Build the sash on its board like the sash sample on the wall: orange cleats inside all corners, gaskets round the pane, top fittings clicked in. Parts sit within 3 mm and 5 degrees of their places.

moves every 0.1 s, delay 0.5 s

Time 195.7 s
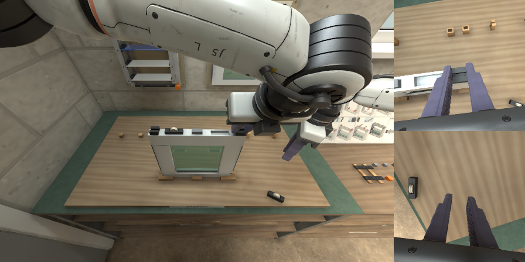C546 R580606322500600500550500586025e625525264 L529570320501585552600500499023e455495289 E500546

R496506490 L496489498499498498500
R492513478500500500515 L489479496498494496500
R489518467 L475479491496485492500
R487521462 L462486486493477488500
R486523460 L454491483491473487500
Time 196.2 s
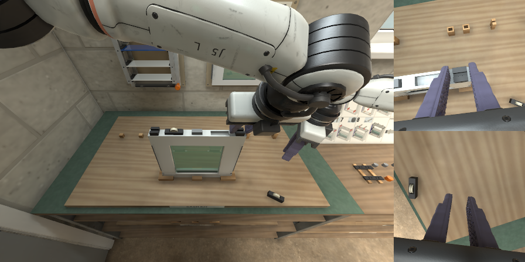C546 R580606323500600500550500586025e625525264 L528570320500586552600501499032e455496289 E500546

R486522461500499500500e506506489 L452494482490472487500
R489517470 L452496481490471488500
R493511481 L451496481490470489500e452498489
R497506490 L451496482490469490500e453498485
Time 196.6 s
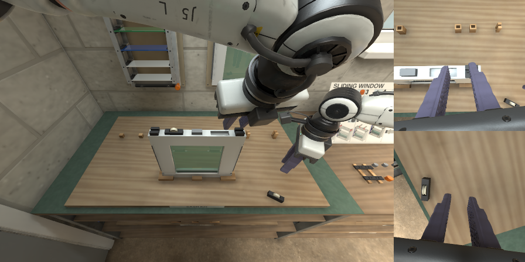C546 R576613312500600500550500586039e627527260 L520562317500588548598491515032e448492288 E500546

R499501497 L451495482490469492500
L451495481490469493500
L452496481490468493500
L451496481490468495500
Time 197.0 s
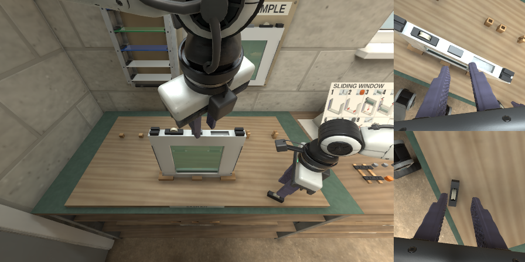C546 R571621297500600501550499587040e629530256 L499560309501594535580478557032e427491287 E500546

L451495481489468496500e461508473
L452494482490468497500e463508470
L454495482491470499500
L463496486492476500500
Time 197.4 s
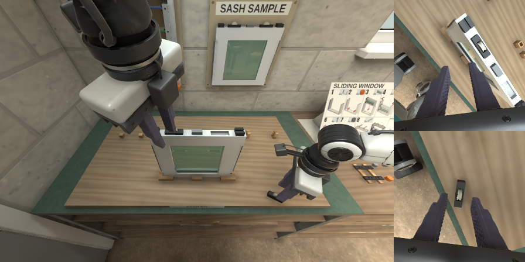C546 R571622295500600500550500587040e630531255 L478557301501598521541480589032e405492280 E500546

L475498491494483500500
L488499496497492501500
L496499499499498501500
L500500500
